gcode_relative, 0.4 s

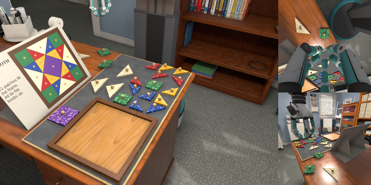R 322 -171 249, 0 0 -100, -5 100 0, 28, tips 0 -22 147, 21 -7 147, 13 18 146, -13 17 146, -21 -7 147. Base. Camera 1369 548 704, -71 -33 -63, -42 91 1

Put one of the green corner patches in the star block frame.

G91 G1 X-0.6 Y0.1 Z-22.2 A0.0 B0.0 C0.0 S27.9
